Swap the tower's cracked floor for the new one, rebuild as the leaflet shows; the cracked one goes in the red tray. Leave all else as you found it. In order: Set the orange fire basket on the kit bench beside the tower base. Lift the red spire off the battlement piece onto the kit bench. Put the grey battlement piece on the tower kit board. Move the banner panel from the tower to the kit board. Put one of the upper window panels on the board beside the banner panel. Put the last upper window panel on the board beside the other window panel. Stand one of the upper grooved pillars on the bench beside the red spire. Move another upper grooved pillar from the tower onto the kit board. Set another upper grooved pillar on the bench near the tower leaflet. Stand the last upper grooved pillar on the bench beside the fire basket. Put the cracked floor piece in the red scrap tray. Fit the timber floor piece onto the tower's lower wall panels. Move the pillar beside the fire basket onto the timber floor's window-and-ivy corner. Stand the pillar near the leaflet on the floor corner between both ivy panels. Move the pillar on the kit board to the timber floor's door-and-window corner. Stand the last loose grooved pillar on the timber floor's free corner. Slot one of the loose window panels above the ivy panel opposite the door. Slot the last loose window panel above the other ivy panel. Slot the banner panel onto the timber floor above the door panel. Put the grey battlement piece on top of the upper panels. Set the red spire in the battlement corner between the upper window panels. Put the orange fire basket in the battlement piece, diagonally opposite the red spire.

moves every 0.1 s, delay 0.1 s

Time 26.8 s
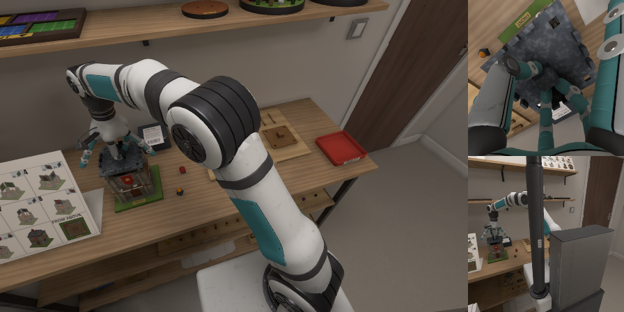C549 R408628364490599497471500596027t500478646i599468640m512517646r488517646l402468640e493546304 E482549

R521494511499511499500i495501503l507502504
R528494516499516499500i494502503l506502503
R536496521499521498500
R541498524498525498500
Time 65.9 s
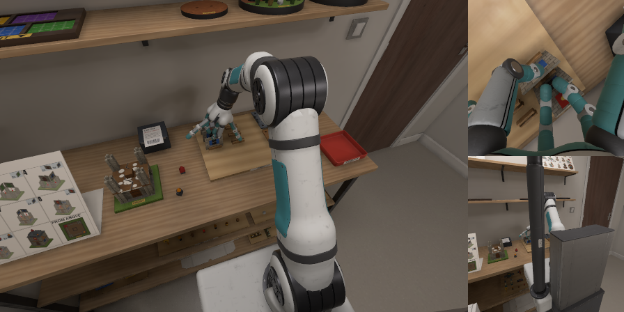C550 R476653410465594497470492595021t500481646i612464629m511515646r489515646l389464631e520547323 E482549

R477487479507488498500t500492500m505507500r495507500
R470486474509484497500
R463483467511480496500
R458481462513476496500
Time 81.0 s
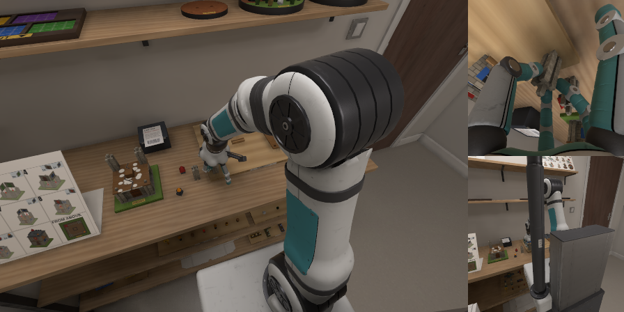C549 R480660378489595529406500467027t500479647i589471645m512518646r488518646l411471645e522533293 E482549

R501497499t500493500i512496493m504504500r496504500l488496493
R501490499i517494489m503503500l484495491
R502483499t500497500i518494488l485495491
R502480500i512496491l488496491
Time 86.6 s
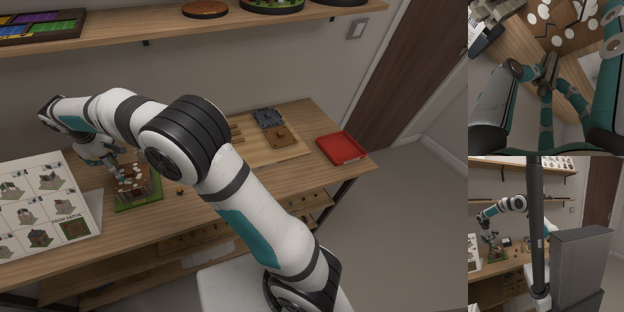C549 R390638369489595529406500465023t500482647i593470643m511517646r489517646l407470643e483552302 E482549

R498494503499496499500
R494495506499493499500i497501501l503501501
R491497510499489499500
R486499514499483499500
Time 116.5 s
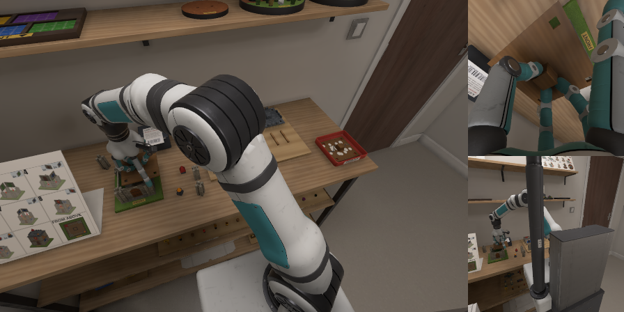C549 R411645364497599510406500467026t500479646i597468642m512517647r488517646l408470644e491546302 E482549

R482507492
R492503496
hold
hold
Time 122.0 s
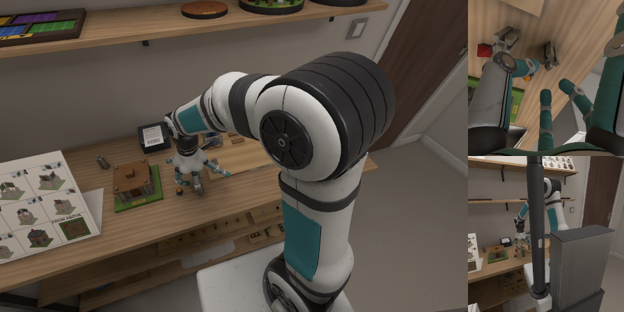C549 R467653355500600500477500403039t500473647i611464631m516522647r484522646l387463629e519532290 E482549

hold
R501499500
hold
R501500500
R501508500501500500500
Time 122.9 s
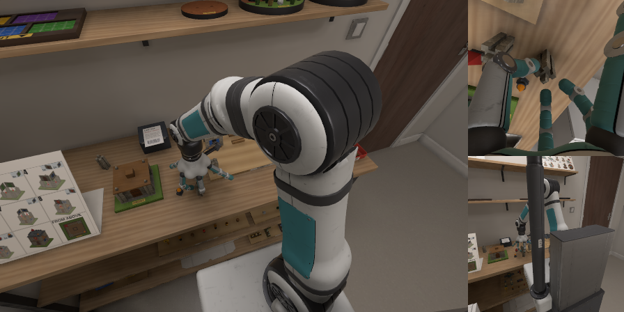C549 R467661355500600500478500403039t500473647i611464631m516522647r484522646l387463629e516534294 E482549

R501507500
Rt500505500m497496500r503496500
Rt500505500m497496500r503496500
R501499499t500505500m497496500r503496500
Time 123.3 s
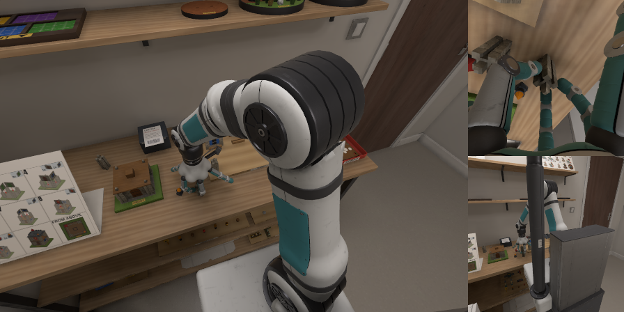C549 R467664355500600500478500403029t500478647i611464631m513518647r486519647l387463629e515534295 E482549

Rt500505500m497496500r503496500
R501499499500500499500t500502499m499498499r501498499
Rt500506496i499500500m497495497r503496497l501501501
Rt500510494i496501503m495492495r505493495l505502504
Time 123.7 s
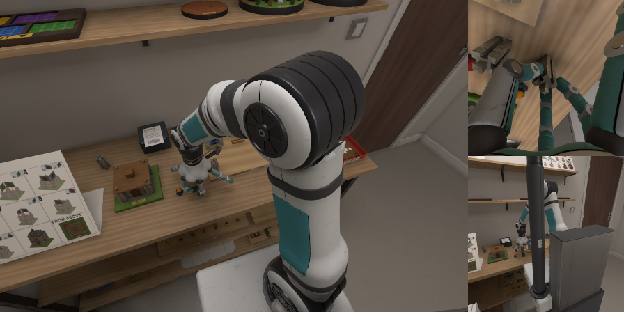C549 R467663355501600500477501403025t500480648i611464631m512517647r488517647l388463629e515534295 E482549

Rt500512493i494502505m495491494r505492495l507502506
R502499500t500511494i495502504m495491495l506502505
R502497500i496501503l506502505
R501494500l506502505
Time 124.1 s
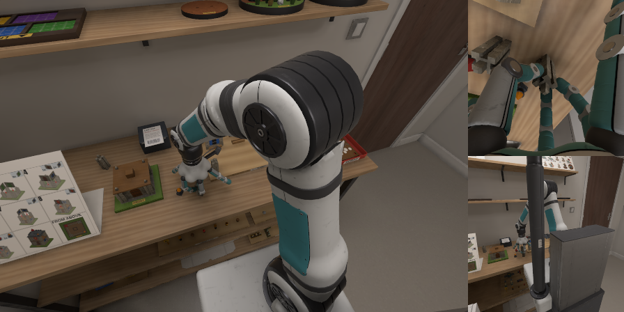C549 R467664355501600500477500403023t500481646i602467639m511516646r489516646l394465635e515534295 E482549

R500491500l506502504
R499491500i501500500l506502504
R497491501500499500500
R494490503500498500500l505502503
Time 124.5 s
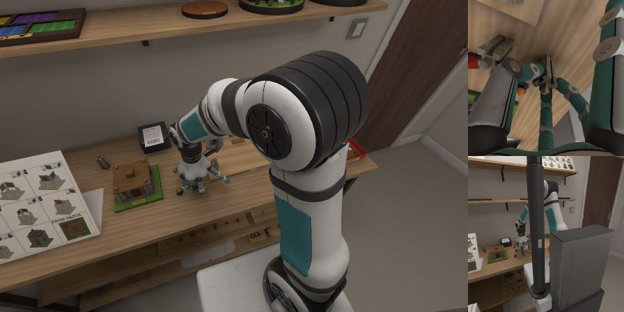C549 R466660355501600500478501403023t500481646i599468640m511516646r489516646l401468640e516534294 E482549

R489488506500496500500i499500500l505502503
R483485510500493501500i497501502
R474480514500490501500
R465476517500488500500i496501502m496491496l503501501
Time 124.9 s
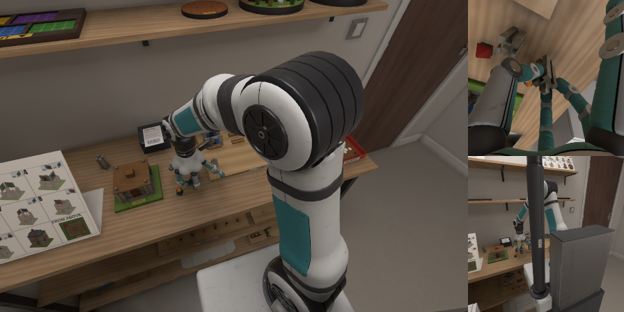C549 R460655359501600500486500401023t500481646i598468641m511516646r489516646l406470643e514535295 E482549

R456474519500485500500
R449472521500483500500
R445473521500482501500i497501501m496491495r503492496l503501501
R445476520500482501500
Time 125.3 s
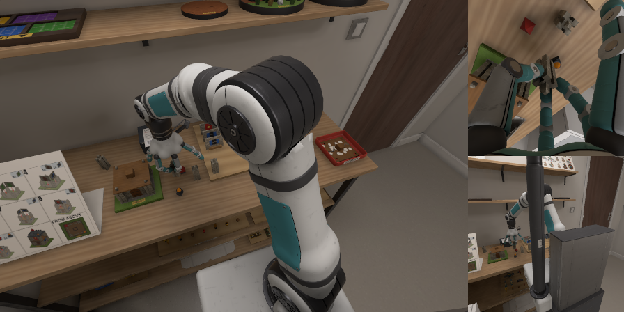C549 R440644368501600500509500400023t500481646i594469643m511516647r489516646l409471644e503541302 E482549

R450481518500484501500i496501502
R457488515500487501500
R467496511500491501500
R476503507501494501500
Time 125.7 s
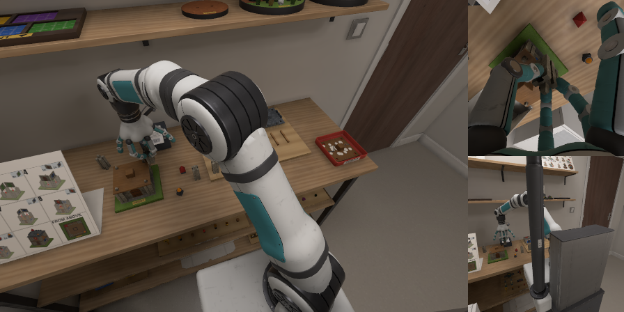C549 R419637375501600500530500405023t500481646i590470645m511516646r489516646l411471645e492550310 E482549

R486504504
R495502501
hold
hold
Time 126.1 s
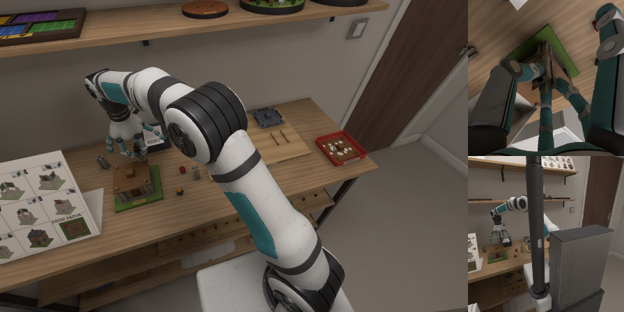C549 R414639377500600501534500406023t500481646i590470645m511516646r489516646l411471645e489553311 E482549

hold
R502499500
R502499502i499501500m497490496r503492497
R502501502
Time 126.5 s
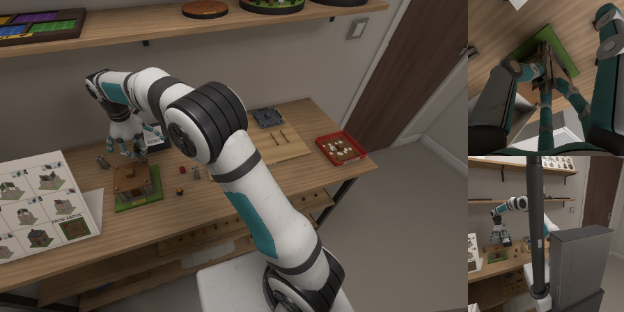C549 R414639377500600501534501406023t500481646i590471645m511516646r489516646l411471645e489553312 E482549

R501503500
R501505499
R501505499
R501499499
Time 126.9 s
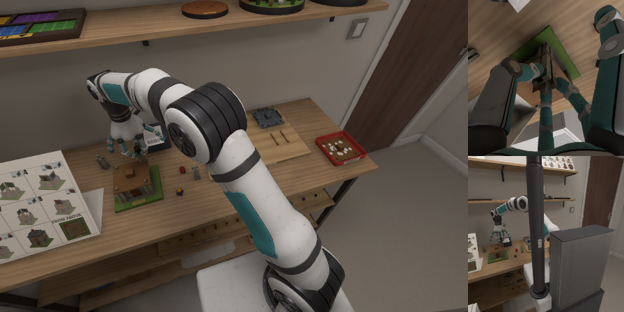C549 R413640378500600501534501406022t500481646i589471645m511515646r489515646l411471645e488553312 E482549

R502498499
hold
hold
hold
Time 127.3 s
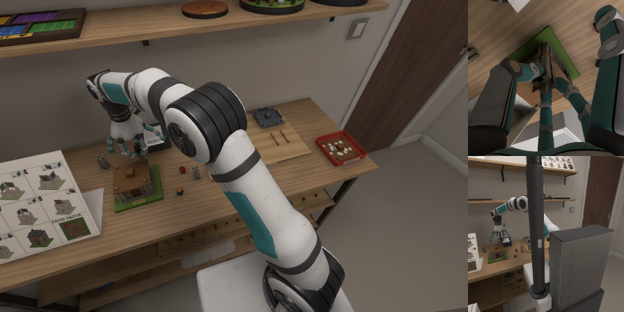C549 R414640378500600501534501406023t500481646i589471645m512516647r489516646l411471645e489553312 E482549

hold
R501496499
R501494499
R501494500
hold
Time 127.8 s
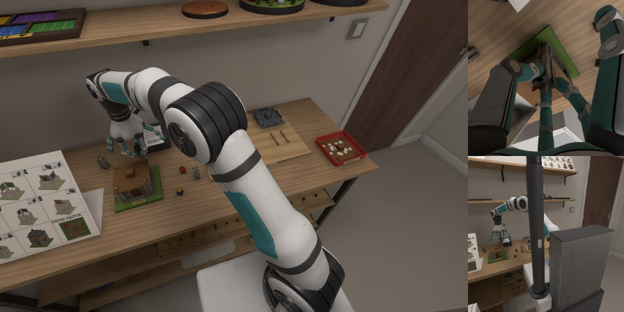C549 R414639377500600501534501406023t500481646i589471645m512516647r489516646l411471645e489553312 E482549

Rm497490495r502492496
R502499499
hold
hold
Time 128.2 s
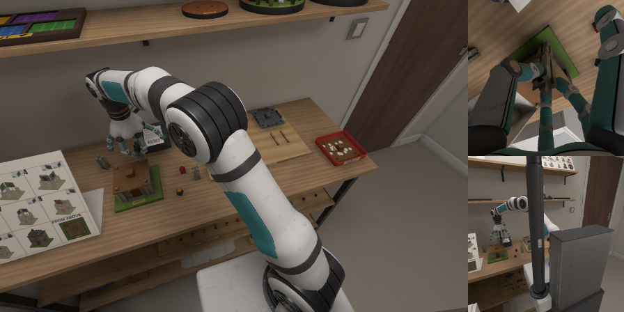C549 R414639378500600501534501406023t500481646i589471645m512515647r489515646l411471645e489553312 E482549

R501500499499500500500
R501502499
R501504499499501500500
R501504499
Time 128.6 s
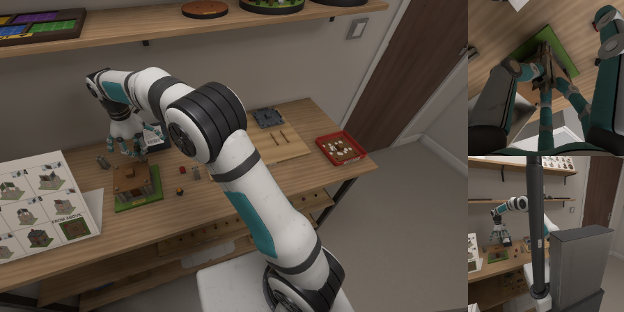C549 R414640377500600500534500406023t500481646i589471645m512515646r489515646l411471645e488553312 E482549

R501504500500500500500
R502505500
R502505499
R501503499
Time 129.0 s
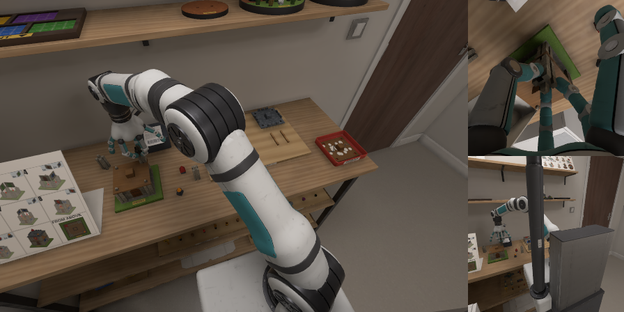C549 R414642378501600499533499406022t500481646i589471645m512515646r489515646l411471645e488554313 E482549

hold
hold
R502500500t500511495m497491496r501493497
Rt500505498m499496498r500496499
R502499500t500499500m501500500r501500500
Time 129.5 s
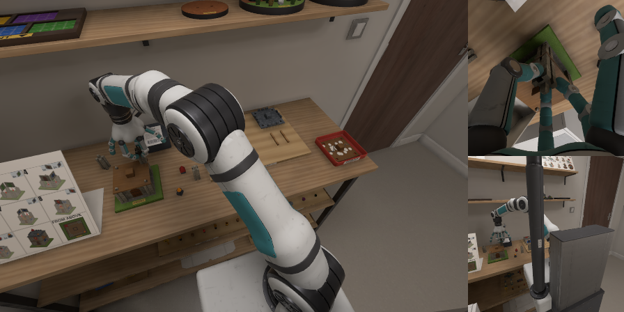C549 R414643378500600499533499406023t500481646i589471645m511515646r489515646l411471645e488554313 E482549

Rr500501500
Rm501500500
Rt500500499m501501500r499501500
Rt500499500i502499499m501502500r498501500l498499499
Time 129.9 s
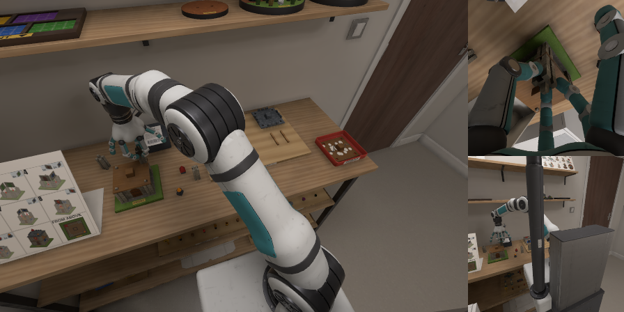C549 R414643378501600499533499406026t500479647i589471645m512517647r488517646l411471645e488554313 E482549

R501499499t500494500i504499498m504505500r496505500l496499498
R501497499t500493500i512496493m504506500r495506500l486495492
R501491499t500495500i513496492m503504500r497504500l484495490
R501484499i517495489l485495490
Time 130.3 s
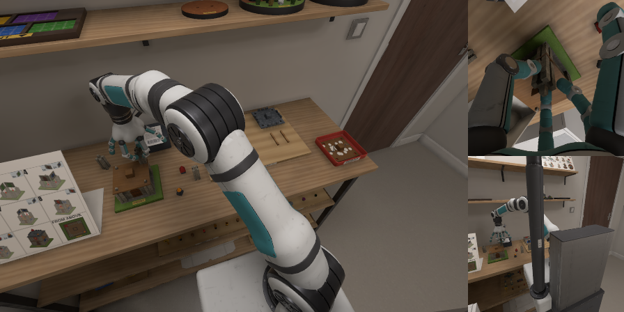C549 R414641377501600499533499406038t500473646i598468640m516522647r484522646l400468639e488554312 E482549

R501482499i513496491l489496491
R502484499i510497493
R501487499i505498496l495498496
R501490499
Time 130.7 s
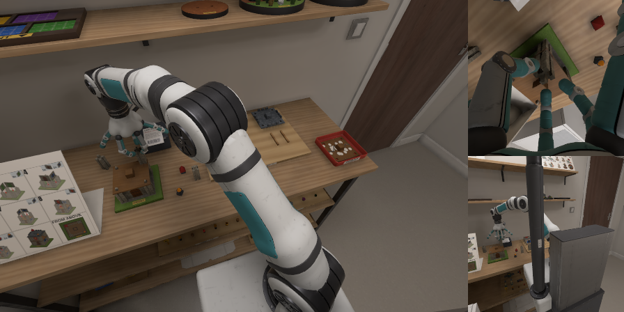C549 R414636377500600499533499406039t500472647i611464631m516522647r484522646l390464631e489553312 E482549

R500492499i501499499
R498493498500501501500
R495495496500502501500
R491497495501504502500
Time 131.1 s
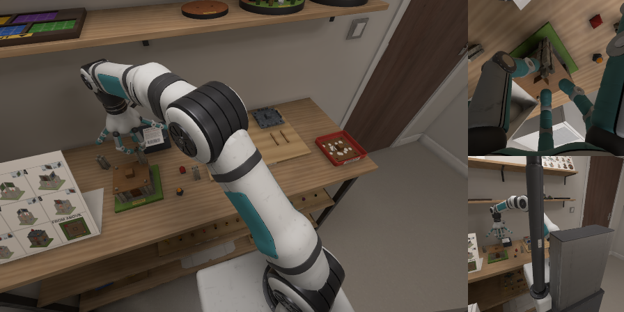C549 R413633377500600499532499405039t500472647i613463629m516522647r484522646l388463629e489553311 E482549

R485500495501506503500
R479503495500507504500
R471509498500510506500
R464514502501512508500
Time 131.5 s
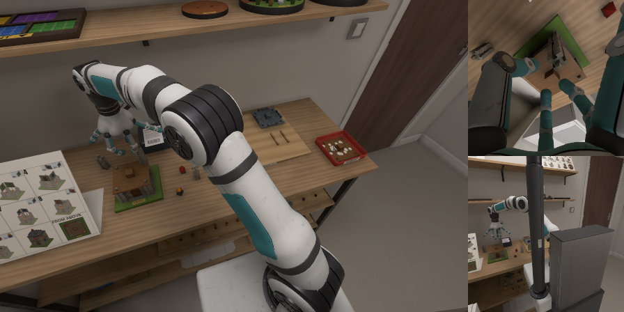C549 R402634375494600500521502402039t500472647i613463629m516522647r484522646l388463630e485556312 E482549

R458518508501514509500
R455521511500515510500
R454523513499515510500
R455523514499514510500
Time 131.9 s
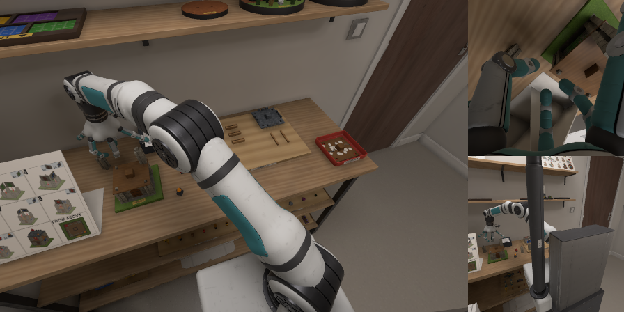C549 R385642379483598503502503400039t500472647i613463629m516522647r484522646l388463630e475569317 E482549

R460521513499512510500
R467517511499510508500
R477513508500507506500
R485512505500504504500
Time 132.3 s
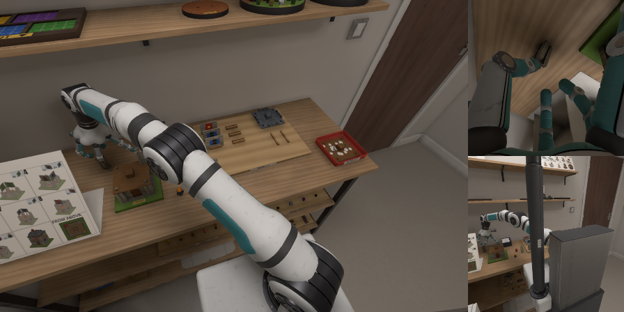C549 R369651385472596505485500401039t500472647i613463629m516522647r484522646l388463630e468586321 E482549

R494506502500502502500
R499501500500501501500
hold
hold
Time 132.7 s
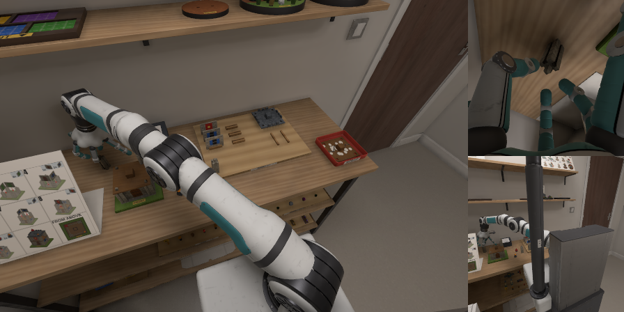C549 R365654386470595506482500402039t500472647i613463629m516522647r484522646l388463630e467589322 E482549

R502508499
R502516500
R502519500501501500500
R503517499t500502500m499498500r501499500
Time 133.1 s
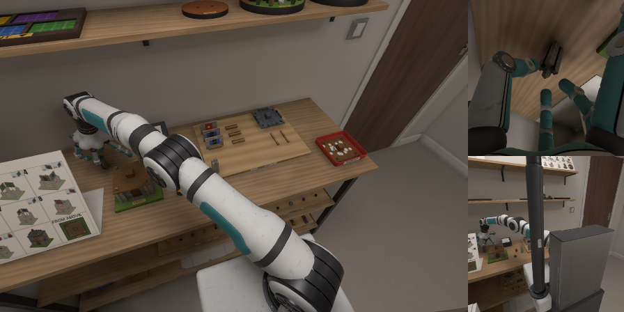C549 R365659386470595506482500402039t500472647i613463629m516522647r484522646l388463630e467590322 E482549

R502512498t500505500m497496500r503497500
R502507499m497496500
Rt500505500m497496500r502496500
Rt500505500m497496500r502496500
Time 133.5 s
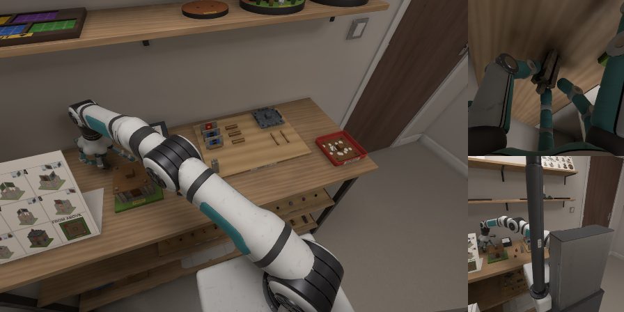C549 R366664386470595507481501402031t500477647i613463629m514519647r486520646l388463630e466590322 E482549

Rt500505500m497496500r502496500
Rt500505500m497495500r503496500
Rt500501499m499498499r501500500
Rt500505497i499500500m497496497r502497498
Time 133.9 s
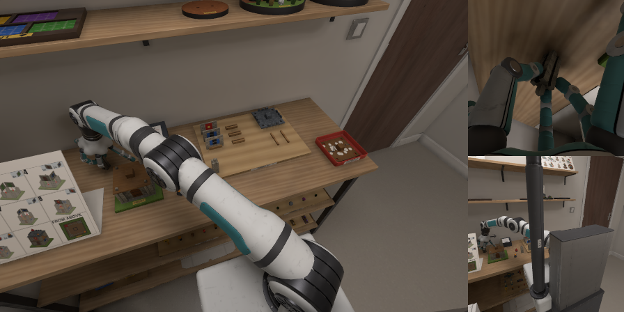C549 R366664386470595507481501402025t500479647i613463629m512517648r488517647l388463630e466590322 E482549

Rt500509495i497501503m495493495r504494496l503501503
Rt500512493i494502505m494491494r505492495l506502505
R502497499t500511494i494502505l506502505
R502491499500501500500i494502505l506502505
